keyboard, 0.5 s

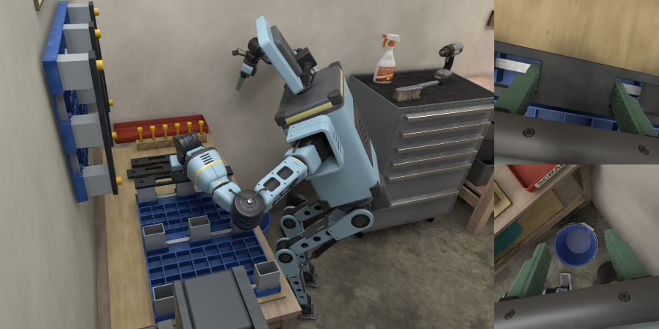R -2 746 1805, -37 93 4, 11 0 99, 61. L -190 865 1187, -13 91 39, 95 1 31, 75. Base. Camera 974, 3 56 83, 100 -5 0

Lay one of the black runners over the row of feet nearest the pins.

L> d1 r2 z15
